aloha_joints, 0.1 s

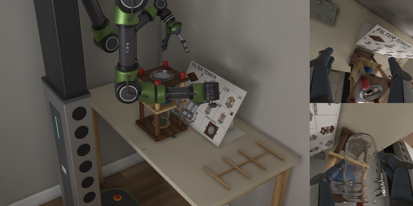R joints 25 -9 98 59 -89 127, 384 -197 212, -18 53 -83, -80 -57 -19, 71, tips 0 -43 145, 12 44 146, -12 45 146. L joints 4 13 101 48 -95 118, 561 147 345, 5 -16 -99, 31 -94 17, 126, tips 0 75 145, 12 -74 147, -12 -74 147. Torso joints 824. Base. Camera -596 -1386 1170, 48 71 -52, 83 -56 0
[0.066, 0.222, 1.770, 0.839, -1.663, 2.056, 1.00, 0.000, 0.075, 0.145, 0.012, -0.074, 0.147, -0.012, -0.074, 0.147, 0.442, -0.166, 1.711, 1.036, -1.549, 2.218, 0.56, 0.000, -0.043, 0.145, 0.012, 0.044, 0.146, -0.012, 0.045, 0.146, 0.824, 0.000, 0.000, 0.000]

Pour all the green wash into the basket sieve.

[0.066, 0.222, 1.770, 0.839, -1.663, 2.056, 1.00, 0.000, 0.076, 0.145, 0.012, -0.074, 0.147, -0.012, -0.074, 0.147, 0.542, -0.147, 1.491, 0.997, -1.545, 2.164, 0.44, 0.000, -0.010, 0.137, 0.012, 0.016, 0.141, -0.012, 0.016, 0.141, 0.824, 0.000, 0.000, 0.000]
